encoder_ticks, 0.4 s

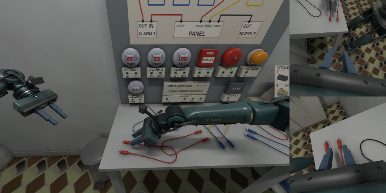R joints 90 37 -101 119 -98 35 4, 393 33 46, 12 70 -71, 98 -18 -1, 28. L joints 93 69 -87 80 -45 100 -92, 427 331 140, -24 -67 -71, -94 34 0, 28. Torso joints 254. Base. Head -2 31. Camera 119 -3 424, 85 -3 -52, -3 -100 0
3075,2474,894,3404,937,2446,2094,28,3107,2829,1057,2962,1542,3186,1005,28,254,0,0,2048,2026,2404

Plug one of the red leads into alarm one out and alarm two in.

3029,2399,884,3334,878,2426,2123,28,3107,2829,1057,2962,1542,3185,1005,28,254,0,0,2048,2026,2404
